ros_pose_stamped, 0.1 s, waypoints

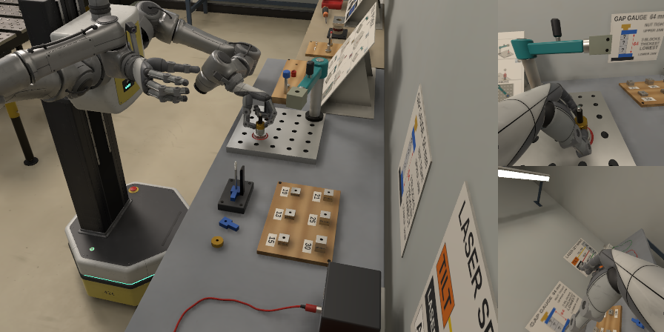R 493 -406 1188, 99 13 -3, 13 -99 8, 104, tips 9 -10 133, 25 112 135, 7 113 135, -11 113 131. L 602 -128 903, 25 -50 -83, -96 -25 -15, 11, tips 16 -29 123, 18 -67 123, 7 -47 73, -11 -44 65. Base. Camera 839 -1267 1621, -19 78 -60, 97 24 0
right_pose: {position: {x: 0.4927, y: -0.4061, z: 1.1879}, orientation: {x: -0.714, y: -0.072, z: -0.696, w: 0.018}}
right_gripper: {position: 0.1037}
right_thumb: {thumb_x: 0.0088, thumb_y: -0.0100, thumb_z: 0.1331}
right_index: {index_x: 0.0249, index_y: 0.1123, index_z: 0.1349}
right_middle: {middle_x: 0.0065, middle_y: 0.1127, middle_z: 0.1353}
right_ring: {ring_x: -0.0114, ring_y: 0.1131, ring_z: 0.1313}
left_pose: {position: {x: 0.6019, y: -0.1278, z: 0.9029}, orientation: {x: 0.743, y: -0.603, z: 0.267, w: 0.118}}
left_gripper: {position: 0.0115}
left_thumb: {thumb_x: 0.0161, thumb_y: -0.0294, thumb_z: 0.1228}
left_index: {index_x: 0.0183, index_y: -0.0668, index_z: 0.1232}
left_middle: {middle_x: 0.0068, middle_y: -0.0473, middle_z: 0.0733}
left_ring: {ring_x: -0.0106, ring_y: -0.0435, ring_z: 0.0646}
base: {forward: 0.0000, left: 0.0000, turn_left: 0.000}

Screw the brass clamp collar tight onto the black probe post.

right_pose: {position: {x: 0.4927, y: -0.4054, z: 1.1882}, orientation: {x: -0.714, y: -0.073, z: -0.696, w: 0.017}}
left_pose: {position: {x: 0.6019, y: -0.1266, z: 0.9021}, orientation: {x: 0.634, y: -0.715, z: 0.247, w: 0.159}}
left_gripper: {position: 0.0000}
left_thumb: {thumb_x: 0.0190, thumb_y: -0.0564, thumb_z: 0.1115}
left_index: {index_x: 0.0233, index_y: -0.0435, index_z: 0.1098}
left_middle: {middle_x: 0.0069, middle_y: -0.0473, middle_z: 0.0682}
left_ring: {ring_x: -0.0107, ring_y: -0.0454, ring_z: 0.0606}
base: {forward: 0.0000, left: -0.0001, turn_left: 0.000}
